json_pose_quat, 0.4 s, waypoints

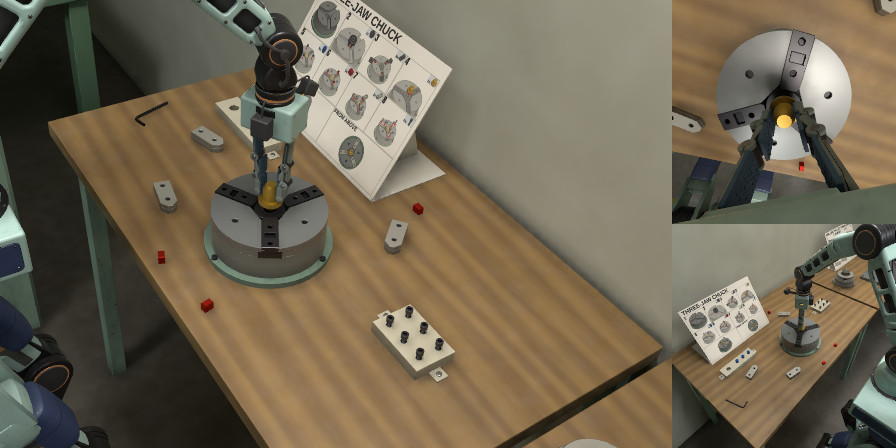R 517 -102 137, 0 0 -100, 50 -86 0, 28. Base. Camera -74 -1066 1049, 46 60 -66, 83 -55 8
{"arm": {"position": [0.517, -0.102, 0.137], "rotation": [0.001, -0.965, -0.261, -0.001], "gripper": 0.028}, "base": [0.000, 0.000, 0.000]}

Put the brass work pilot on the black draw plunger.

{"arm": {"position": [0.516, -0.102, 0.128], "rotation": [0.001, -0.965, -0.261, -0.002], "gripper": 0.015}}
